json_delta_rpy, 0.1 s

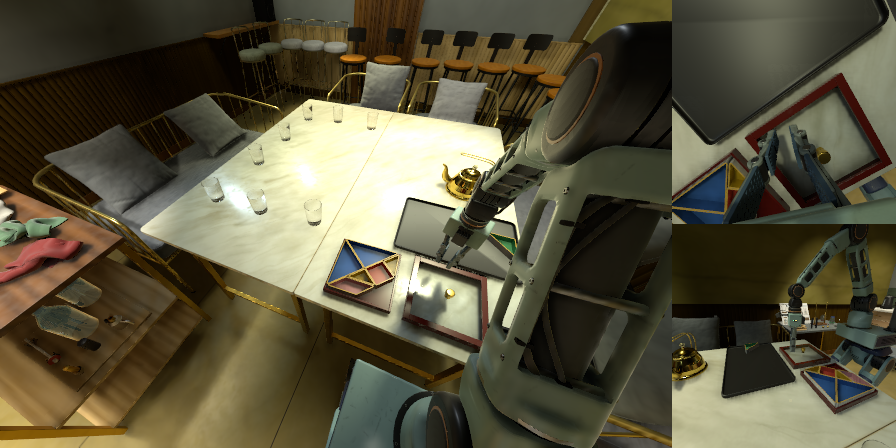R 479 -3 85, 0 0 -100, -33 -94 0, 22. Base. Camera -7 166 678, 62 26 -74, 38 -92 0

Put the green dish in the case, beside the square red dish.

{"arm": {"position": {"x": 15.0, "y": -17.3, "z": 0.1}, "rotation": {"roll": 0.1, "pitch": 0.2, "yaw": 2.7}}}
